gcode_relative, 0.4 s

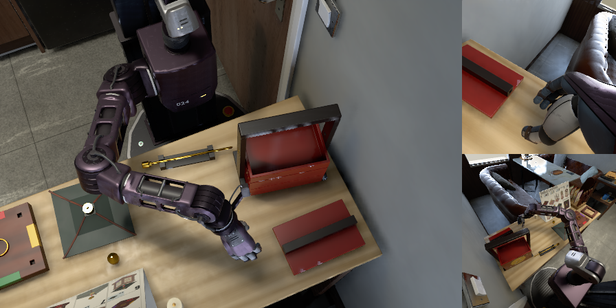R 568 -17 107, -18 34 -92, 98 7 -17, 36, tips 13 15 104, 18 64 105, 3 64 105, -10 64 102, -23 66 92. Base. Camera 814 -166 1301, -36 14 -92, 38 92 0

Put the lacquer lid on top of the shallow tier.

G91 G1 X23.6 Y91.6 Z-17.3 A0.0 B0.0 C0.0 S39.3
